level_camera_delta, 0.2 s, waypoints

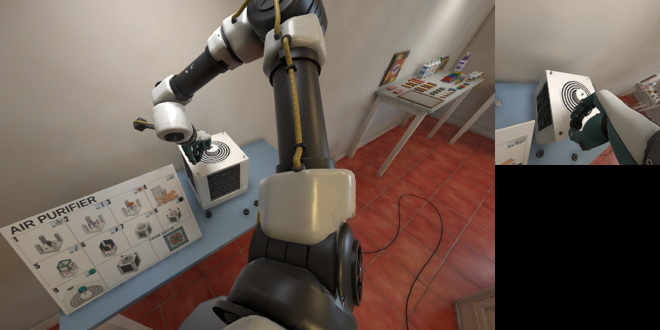R -163 427 488, 0 100 0, 17 0 99, 17, tips 15 30 124, 24 60 125, 6 63 125, -10 43 56, -22 42 51. Base. Head -64 42. Camera 703, 2 68 73, 100 -3 0

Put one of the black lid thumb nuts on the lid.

R501514492500485500485t502513496i499493498m500495498r500500500l500500500 B500500500 E501500
